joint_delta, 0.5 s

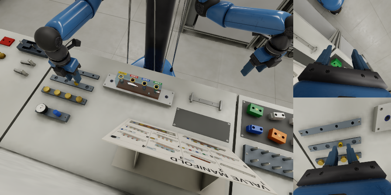R joints 0 10 91 0 -101 -1, 497 -218 910, 0 0 -100, -1 100 0, 29. L joints 59 -3 117 0 -114 -24, 249 493 967, 0 0 -100, -57 82 0, 64. Torso joints 796. Base. Camera 783 180 1534, -43 -11 -90, -30 95 3

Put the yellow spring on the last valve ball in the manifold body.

R507501484497517492500 B500500500
